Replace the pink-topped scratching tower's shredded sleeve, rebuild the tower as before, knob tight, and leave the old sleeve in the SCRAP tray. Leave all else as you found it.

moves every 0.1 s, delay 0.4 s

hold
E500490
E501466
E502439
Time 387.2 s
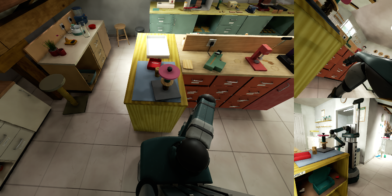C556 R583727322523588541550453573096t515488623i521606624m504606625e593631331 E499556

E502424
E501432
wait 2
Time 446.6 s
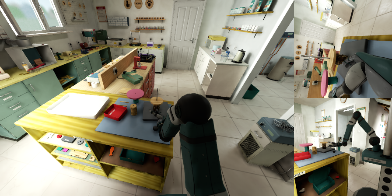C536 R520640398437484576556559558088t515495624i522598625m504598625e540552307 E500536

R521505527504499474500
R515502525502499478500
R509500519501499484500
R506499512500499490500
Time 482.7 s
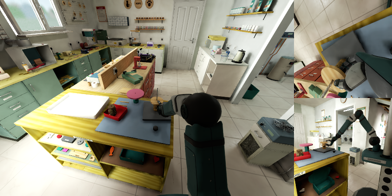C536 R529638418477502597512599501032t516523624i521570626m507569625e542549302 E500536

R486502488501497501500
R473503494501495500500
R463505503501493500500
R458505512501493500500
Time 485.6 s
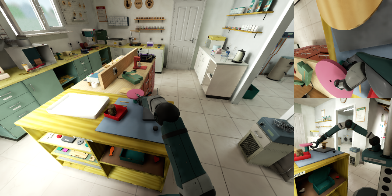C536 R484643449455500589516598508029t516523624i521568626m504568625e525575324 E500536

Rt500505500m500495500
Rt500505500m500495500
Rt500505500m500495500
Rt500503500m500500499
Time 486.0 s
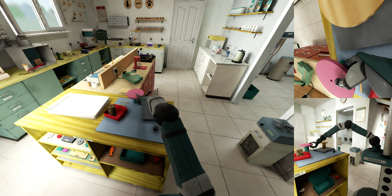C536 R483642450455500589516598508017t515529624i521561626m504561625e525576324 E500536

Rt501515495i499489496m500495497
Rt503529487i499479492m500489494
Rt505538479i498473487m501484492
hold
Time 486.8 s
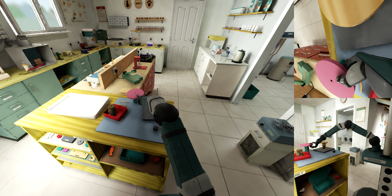C536 R483642450455500589516598508007t516536624i523559625m505557625e525576324 E500536

hold
R500498500
R500495500
R501491500
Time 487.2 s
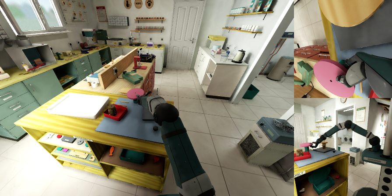C536 R483642450455500589516598508007t516536624i522558625m507557625e525576324 E500536

R501488500
R500489500
R500492500
hold
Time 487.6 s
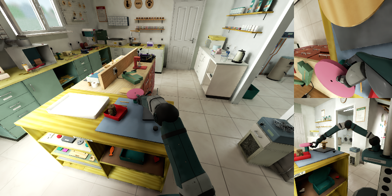C536 R483642450455500589516598508007t516535624i522558625m505557625e525576324 E500536

hold
hold
R497499497
R493498493500499500500
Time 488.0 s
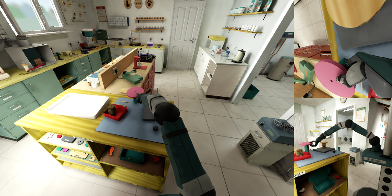C536 R483638450455500589516598508007t515535624i522558625m505557625e525574323 E500536

R488496487501498501500
R482495482501497501500
R475495475500496501500
R470496470500495501500
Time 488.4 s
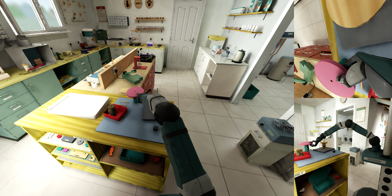C536 R482637450455500589516598508007t515535624i522558625m505557625e525573322 E500536

R467496466500494501500
R466496465500494501500
R465497465499494501500
R464498464499494502500
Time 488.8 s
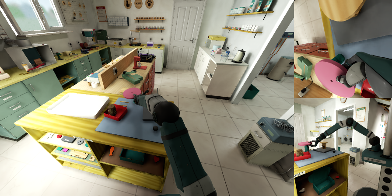C536 R475636442451499587514599509007t515535624i522558625m505557625e523569319 E500536

R464498464500494502500t506537479
R465498465500493501500
R469500470500494501500
R473501475499495501500
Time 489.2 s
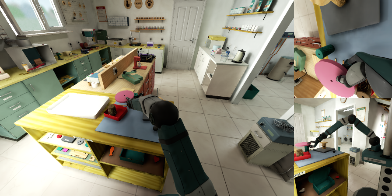C536 R461635428444499583512599509007t515535624i522558625m505557625e519563312 E500536

R479504482499496501500
R485507487
R492511493
R497514497
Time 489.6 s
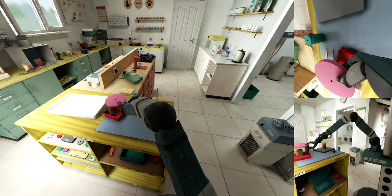C536 R447634413437498577509599510007t516535624i522558625m505557625e516559305 E500536

R499512499501499500500
R500507500
R500505500
R500505500
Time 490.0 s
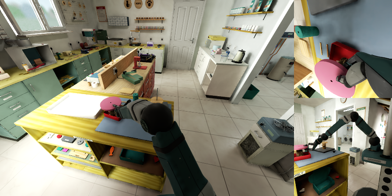C536 R440637407434499575508599509007t516535624i522558625m505557625e513560304 E500536

R500503500
hold
hold
Rt504529487i498481491m499487494
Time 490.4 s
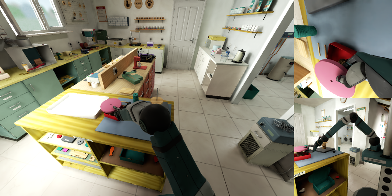C536 R440641407433498575508599510007t516535624i522558625m505557625e512562305 E500536

R500499500t501511497i499493498m500496498
Rt500499500i500501500m500501500
Rt500497500i499503500m501504500
Rt500496499i500505500m501505500
Rt499489500i500512500m500514500
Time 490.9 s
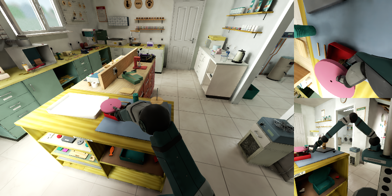C536 R440642407433498575508599510007t516535624i522558625m505557625e511562306 E500536

Ri499511500m500511500
Rt499493501i499506500m499507500
R501500500t500498500
R504500496t500489500i500511500m499512500
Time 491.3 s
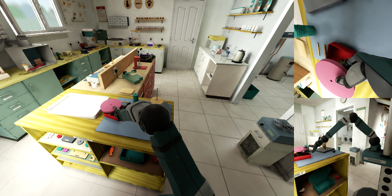C536 R440642407433498575508599510014t516532624i522562625m505560625e512562306 E500536

R509500490499501500500t500477500i500523500m499522500
R516500483m500522500
R521500479501500500500m500516499
R524503485504499497500m500513499
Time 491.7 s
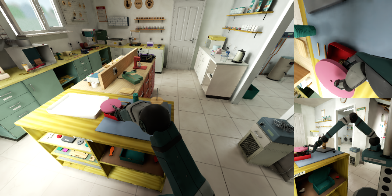C536 R440642407433498575508599510033t515523624i521571626m505570625e512562306 E500536

R524501499507497494500m499510499
R527500515513495489500m499508499
R531500528519494485500m500501500
R533503537522493482500m500497500
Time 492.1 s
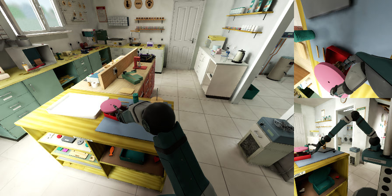C536 R446641401434498575508599510075t515501625i521593626m505589626e515557302 E500536

R532505541523493480500m500495501
R531506543523494478500m500497500
R530506543522495478500
R530506543521496477500
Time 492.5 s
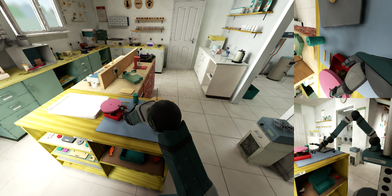C536 R457641406428495569521593529082t515499624i521594626m504599625e519557304 E500536

R530507543521497476500
R530508543520498475500
R529508544519498474500
R525510543516499476500
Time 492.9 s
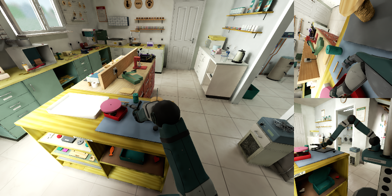C536 R470644425420498560545563563080t515499624i521594626m504595625e523568318 E500536

R521512540513500479500
R515511532509500484500
R509508521505500490500
R506504511502500495500
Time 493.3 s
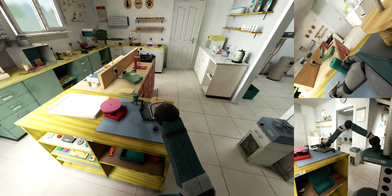C536 R481648441419510558558527577080t515499624i521594626m504595625e526578326 E500536

R503502504
R501501501500500500500
hold
hold
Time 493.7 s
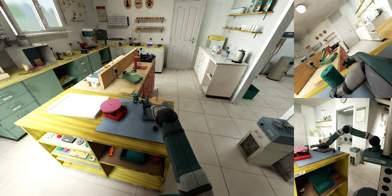C536 R487653455423522559561501579080t515499624i521594626m504595625e528591333 E500536

R498499502t500505500i500496500m500495500
R494500505
R487500509500499500500t500505500i500496500m500495500
R482500512500498500500t500505500i500496500m500495500
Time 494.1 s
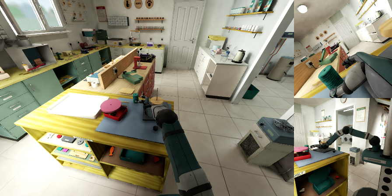C536 R487653456423522559561500579080t515499624i521594626m504595625e528592333 E500536

R481500514500498500500t500505500i500496500m500495500
R482500514500498500500t500505500i500495500m500495500
R486500511t500504500i500495500m500495500
R491500507t500504500i500495500m500495500
